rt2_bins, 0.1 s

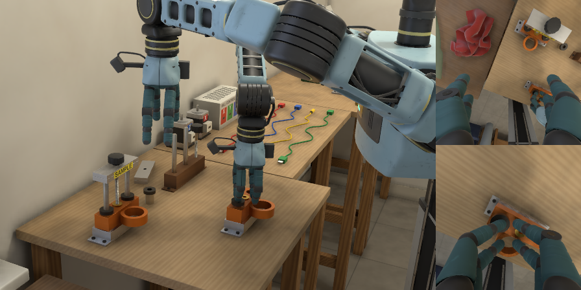R 352 -35 926, 1 1 -100, 11 -99 0, 9, tips 19 -11 130, 19 14 131, -19 14 131, -19 -14 131. L 522 111 1132, 0 0 -100, 0 -100 0, 112, tips 19 66 131, 19 -66 131, -19 -66 131, -19 66 131. Base. Camera 404 1100 1477, 1 -93 -36, -100 -3 4

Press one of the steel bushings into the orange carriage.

0 128 128 128 128 128 128 184 128 127 128 128 128 128 128 128 128 128 128 128 128 128 128 128 128 128 0 128 128 128 128 128 128 128 128 128 128 128 128 128 128 128
